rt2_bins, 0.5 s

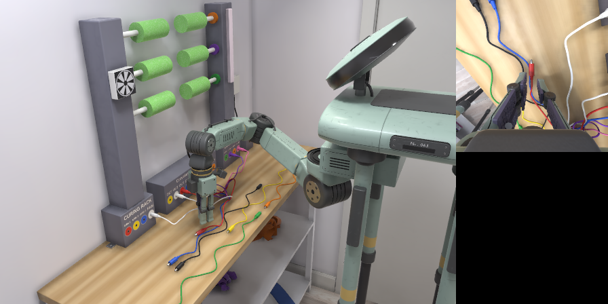R 556 196 63, 1 2 -100, 90 -44 0, 19. Base. Camera -66 1091 753, 46 -79 -40, -87 -49 -3

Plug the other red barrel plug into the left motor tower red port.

0 128 129 117 128 128 131 214 128 128 128
